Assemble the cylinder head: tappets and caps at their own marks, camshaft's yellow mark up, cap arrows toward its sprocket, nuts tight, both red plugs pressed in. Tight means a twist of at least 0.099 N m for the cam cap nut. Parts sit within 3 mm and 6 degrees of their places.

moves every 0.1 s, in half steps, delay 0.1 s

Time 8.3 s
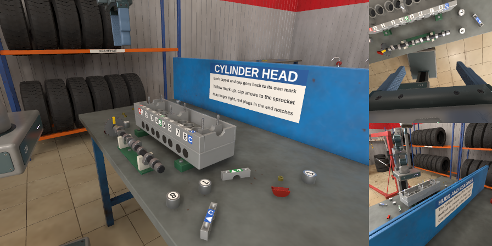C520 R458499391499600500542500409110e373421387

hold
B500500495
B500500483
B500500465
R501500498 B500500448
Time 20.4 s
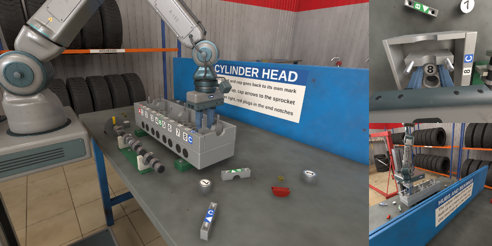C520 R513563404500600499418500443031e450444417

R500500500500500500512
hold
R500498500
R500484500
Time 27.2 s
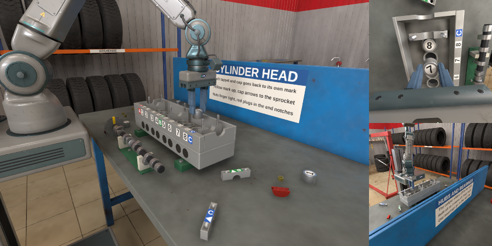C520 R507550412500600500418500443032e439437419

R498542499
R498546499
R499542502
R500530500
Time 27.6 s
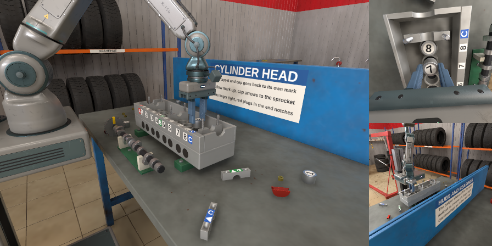C520 R507559412500600500418499443032e444440420

R500522500
R500520500
hold
R500504500
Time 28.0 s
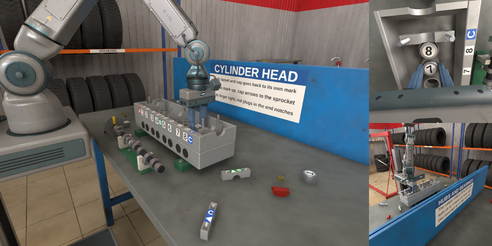C520 R507563412500600500418499443032e446442420

hold
hold
R500502500499500502511
hold
hold
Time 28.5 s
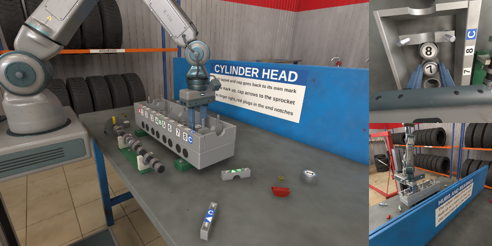C520 R507563412499600499418499443043e446442420

hold
R500490500
R500474500
R505450497500498500500
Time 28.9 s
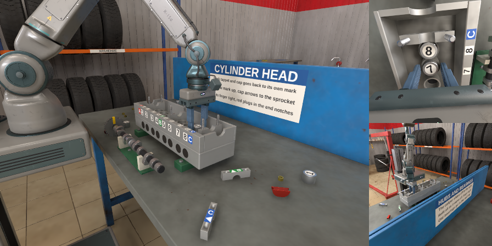C520 R507561412499600499418499443043e445441420

R515426491501496498500
R535420479497488498500
R560432466494478495500
R579458458494470495500
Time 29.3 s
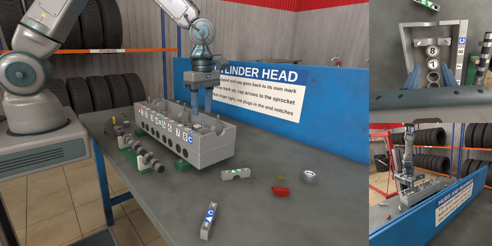C520 R514546408501600497423499436043e441438417

R589484453492466494500
R591504453493464492500
R593516454495462491500
R591524453495462491509
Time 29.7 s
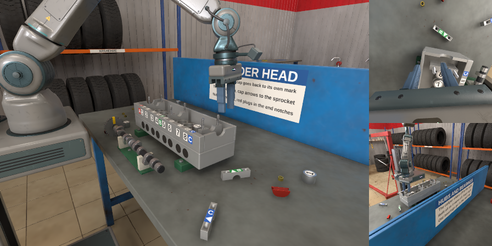C520 R533546398507600494442499418043e452445413

R591530453493464489500
R589536456494464488500
R588540457496464489500
R586544456497464488500
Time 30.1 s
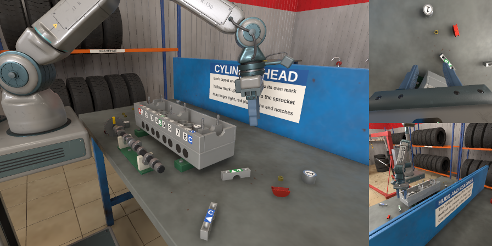C520 R552553389515599494466499406052e464457405

R586548459497464488500
R584552459499464489500
R582554461499464489500
R578558463499466489500
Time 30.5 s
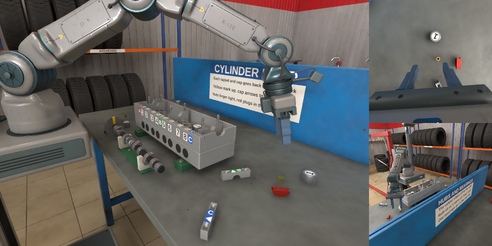C520 R569563380524597498491500400052e474474395

R573562466500468490500
R558558472502476491500
R538548481
R518528494500496497500
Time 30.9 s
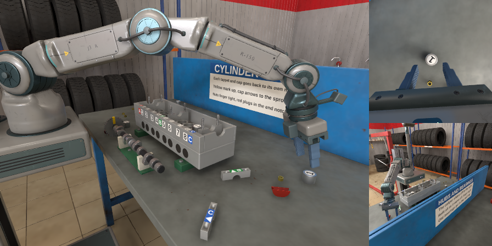C520 R581575374529596503508501400052e480495387

R507512501
hold
hold
hold
R499518502
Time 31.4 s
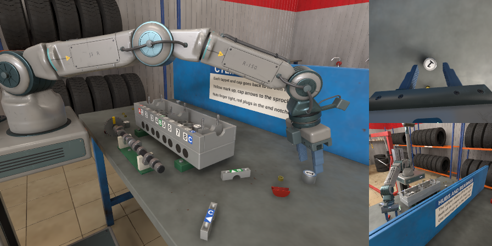C520 R582577374529596503509500400052e481498387

R498536503501502498500
R498544503
R499534502
R500520500
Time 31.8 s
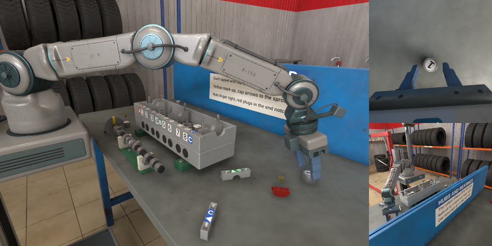C520 R582584375530595503508501400052e481501387

hold
hold
R500500500498500499460
R500500500498500499460
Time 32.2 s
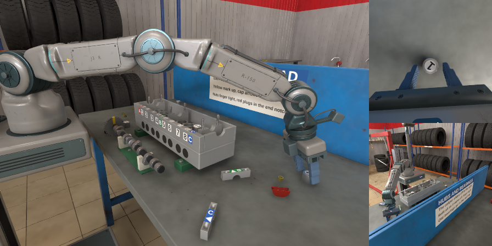C520 R582585374530595503508500400051e481502387

R500498500500500500463
R500498500
hold
hold
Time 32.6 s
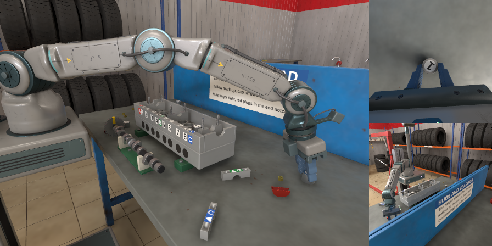C520 R582585374530595503508500400032e481502387

R499482502
R495460503500498500500
R483432515500494500500
R468418528500488500500
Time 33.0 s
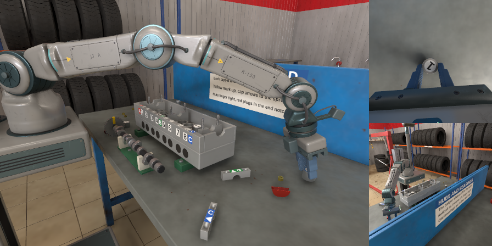C520 R580578375530595503510500400032e480494387

R451414543500478500500
R438420553500466500500
R429430561499458502500
R425438566499452502500
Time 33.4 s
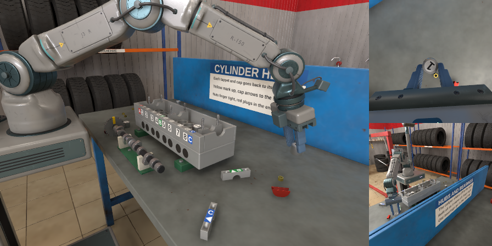C520 R569561386529595509531500405032e471470389

R420446569502448501500
R417452569502448501500
R414458570502450501500
R414462572499450502500
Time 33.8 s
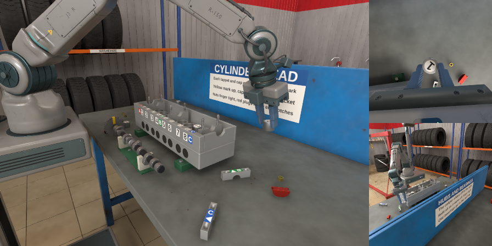C520 R552551400524595519563500422032e460453388

R413466574499448502500
R412470573502448501500
R412472573502450501500
R410474571500450503500
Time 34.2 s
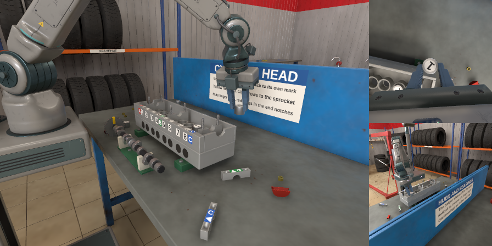C520 R533544415515595527587500450032e449443388

R410478574499450502500
R409482573500450500500
R409484573502450501500
R409486573502450501500
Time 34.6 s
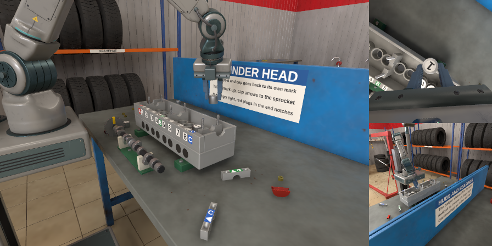C520 R516541429506595529598500480032e441436391

R409490573500450503500
R409492573499450502500
R409498573500450500500
R407502572502452501500
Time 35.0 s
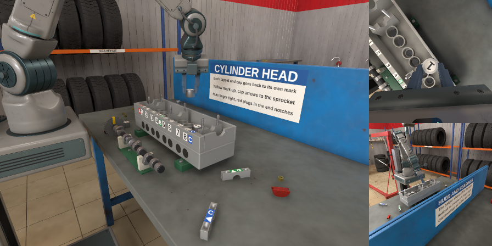C520 R495539446493595529598501520032e435432394

R408508570502452501500
R411516570499454502500
R416530566499460502500
R428540558500472500500
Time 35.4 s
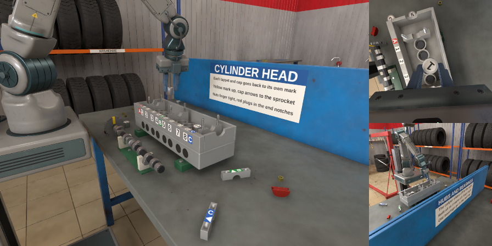C520 R477542460484595525586501550032e434431399

R453544537502484501500
R475538519
R493522505500498500500
hold
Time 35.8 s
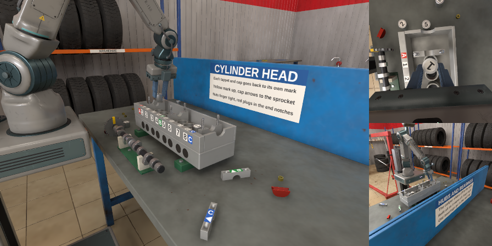C520 R470550465481595524582502557032e438434402

R500498500
hold
R500502500
R500512500
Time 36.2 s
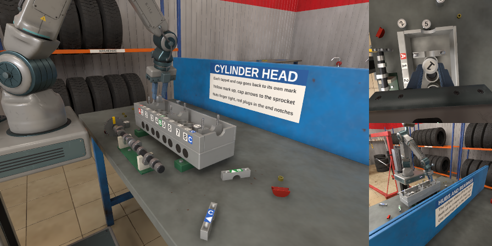C520 R470550465482595524582501557032e438434402

R498526499
R500538497
R501544498
R500538500
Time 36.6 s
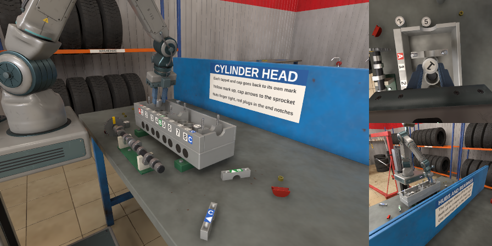C520 R470557465482595524582501557032e443437403

R500528500
R500522500501500498500
R500520500
R500512500
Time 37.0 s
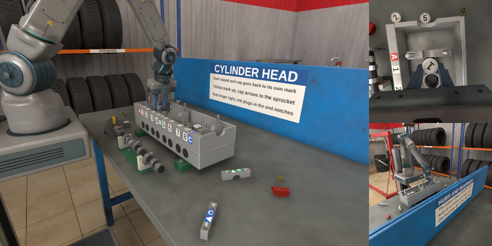C520 R470562465482595525582501557032e446439404

hold
hold
R500500500500500500511
R500500500
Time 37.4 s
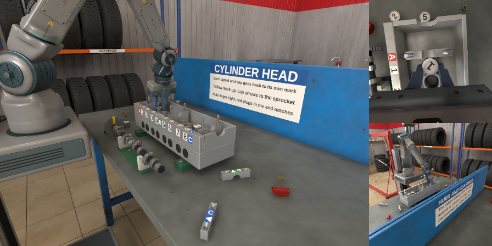C520 R470563465482595525582501557043e447440404

R500496500
R500480500
R500460500
R498432503
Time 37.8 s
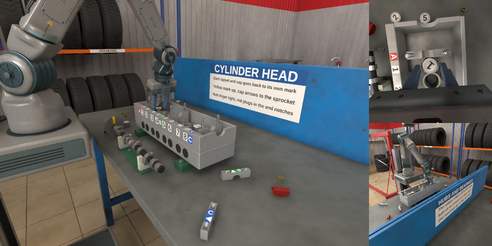C520 R470559465482595525582501557043e444438403

R494412511
R485416532497500498500
R476438555492500497500
R468476582489500494500
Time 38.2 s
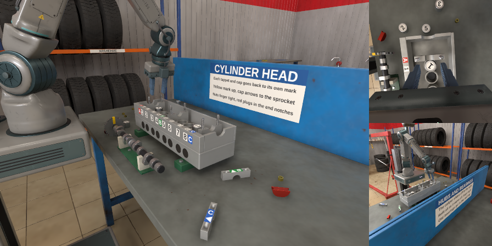C520 R467543471484596522582501557043e433431405

R464512594489500491500
R461538597489500491500
R464552594487500490509
R466560588487500490500
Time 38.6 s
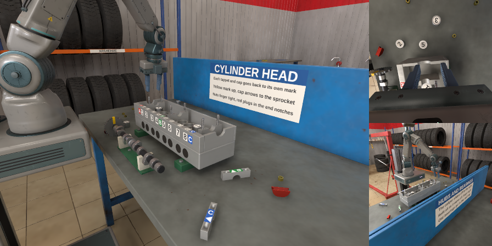C520 R460549491490599514582501557048e435435422

R466566585489500491500
R467570581489500491500
R469574578489500491500
R470574573489500491500
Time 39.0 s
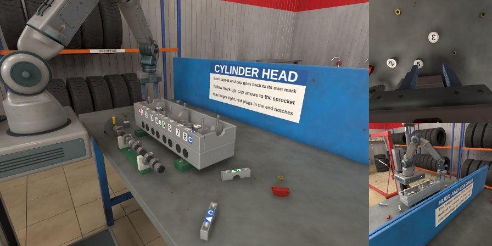C520 R453563508496600505582500557052e436445443

R473572566492500491500
R480556548
R489540530498500499500
R497518513500500500500
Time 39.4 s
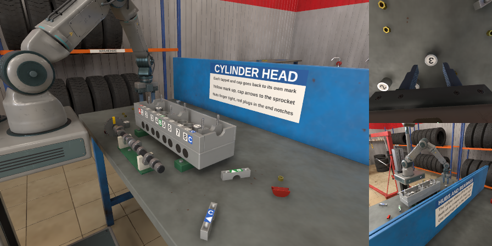C520 R448576518500600500582500557052e435455457

R499506504
hold
hold
R501516496
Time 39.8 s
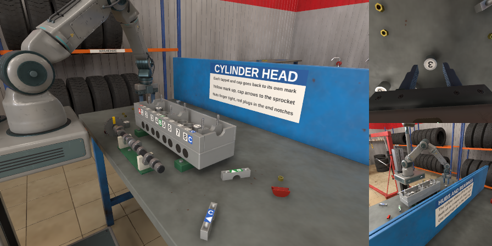C520 R448576519500600500582500557052e435455458

R503530492
R502536494
R501532498498500499500
R498520499
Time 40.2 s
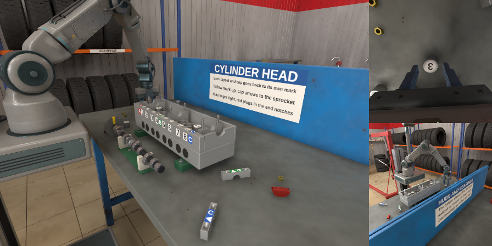C520 R449584518500600500582500557052e436459460

R500506500
hold
R501500498500500500460
R500500500500500500460
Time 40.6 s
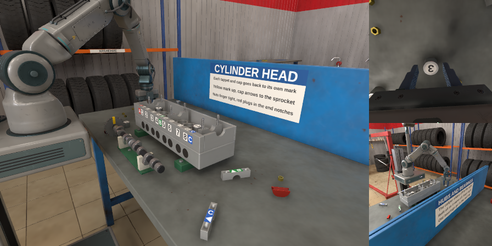C520 R449584518501600500582500557050e436459460

R500500500500500500460
R500498500500500500490
R500500500500500500490
R500500500500500500490
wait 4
R500482500
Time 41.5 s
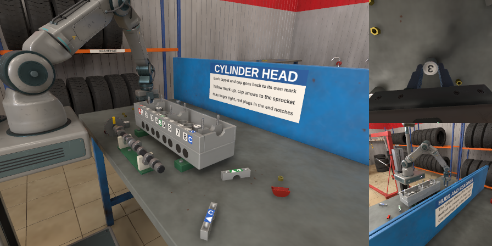C520 R449584518501600500582500557031e436459461

R501462498
R503434492
R505416484
R511404473
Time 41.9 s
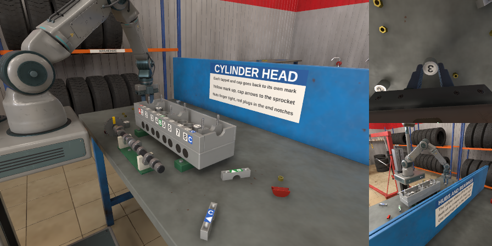C520 R449572517501600500582499557031e434452455

R517404462
R525408449
R530416437
R534428428
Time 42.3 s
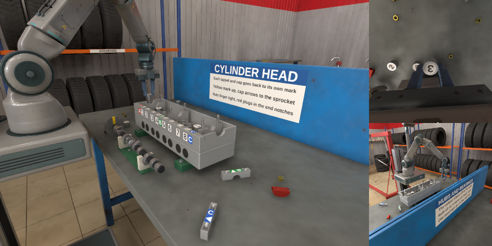C520 R454553507501600500582500557031e431440441

R538438420
R540450414
R544458410
R545468405
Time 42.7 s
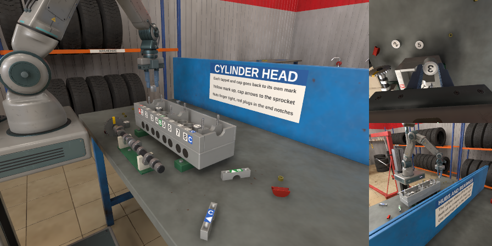C520 R464541487500600500582500557031e427432426

R546476404
R547486402
R547494402
R547504402
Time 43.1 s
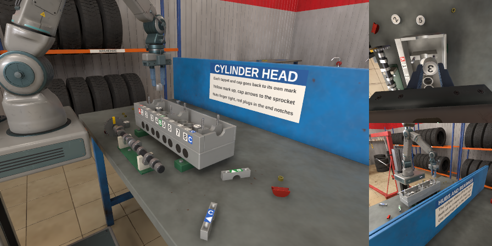C520 R473539466500600500582500557031e424428415

R546514404
R541532413497500500500
R536542426
R523544452
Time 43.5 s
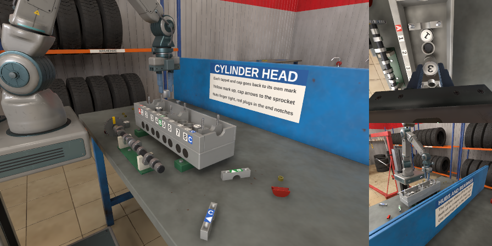C520 R480544451500600499582501557031e427428410

R511534476
R503520492
hold
hold
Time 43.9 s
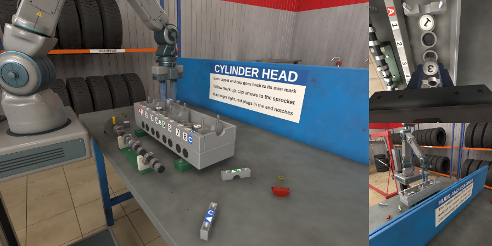C520 R482549448500600499582501557031e430430410

hold
R500514500
R500530500502498501500
R500546500
R500550500
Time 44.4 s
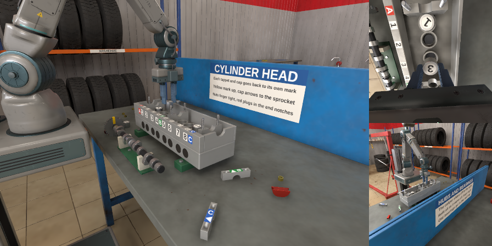C520 R482553448499600500582501558031e434432410

R499542502
R500530500
R498524499
R498522499
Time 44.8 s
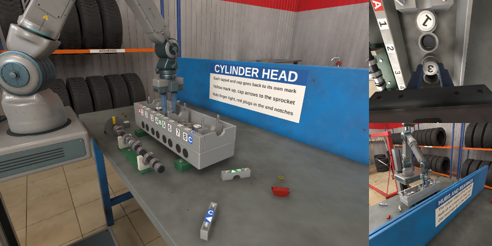C520 R482561448499600500582500558031e439435412

hold
R500504500
hold
hold
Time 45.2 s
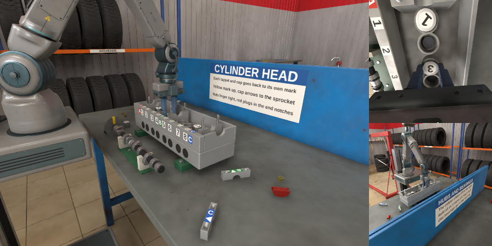C520 R482564448500600500582500558031e440436413

R500500500500500500512
hold
hold
hold
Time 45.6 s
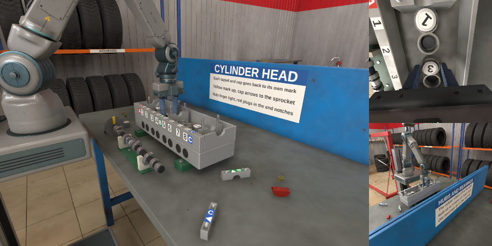C520 R482564448499600500582501558043e440436413

R499490502
R499472502
R494450513
R485430532
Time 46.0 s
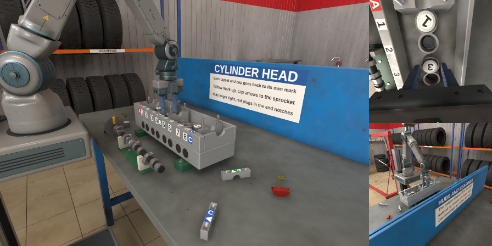C520 R481558449500600500582500558043e436433412

R477428558
R467440581
R461462597
R458478604
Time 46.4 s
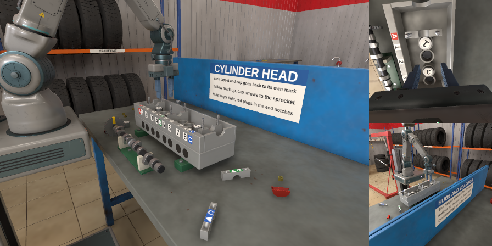C520 R475546464500600500582500558043e429430416

R457490606
R457498606
R458506607
R458512607
